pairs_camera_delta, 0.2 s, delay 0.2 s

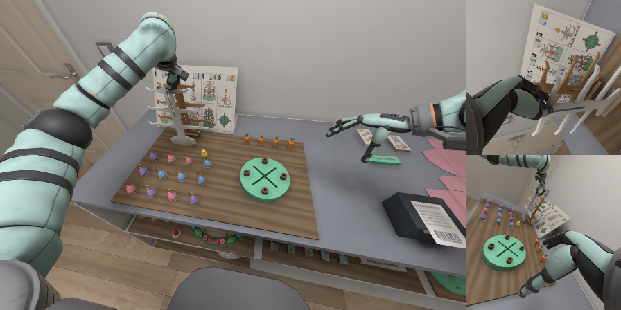R 294 -25 399, -31 65 70, -63 -69 36, 81, tips 13 -10 103, 20 89 104, 6 90 105. L -220 -231 548, -44 57 69, -18 70 -69, 1, tips 13 -33 104, 20 -46 105, 5 -46 105. Base. Head 10 41. Camera 517, -2 -67 -74

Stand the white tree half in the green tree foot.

R: position x=+0 y=+0 z=+0 thumb thumb_x=+0 thumb_y=+0 thumb_z=+0 middle middle_x=-1 middle_y=+0 middle_z=+0 | L: position x=+3 y=-14 z=-24 rotation rx=+0.5 ry=+3.1 rz=+4.9 grip=-1 thumb thumb_x=+2 thumb_y=-15 thumb_z=-6 index index_x=-2 index_y=+8 index_z=-3 middle middle_x=+0 middle_y=+7 middle_z=-3 | base forward=+0 left=+0 turn_left=+0.0
